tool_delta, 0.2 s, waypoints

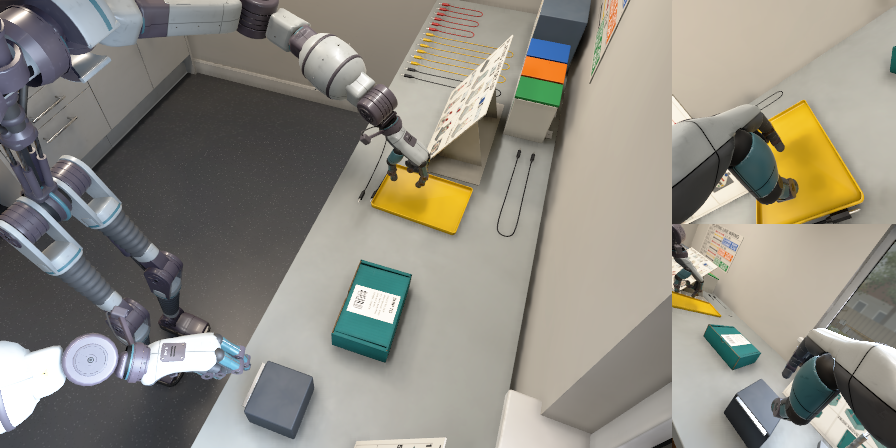R -216 899 349, 41 91 4, 90 -42 9, 23, tips 21 28 153, 22 88 154, 9 54 93. L 194 1031 968, -2 100 1, -94 -2 35, 33, tips 21 -21 153, 22 -95 155, 9 -54 93. Base. Camera 1878, -1 79 61, 100 1 0

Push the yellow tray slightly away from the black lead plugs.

R500500501500500500499t501501500i500500500m500500500 L501497530500500500501t500500500i500499499m500500501 B500500500
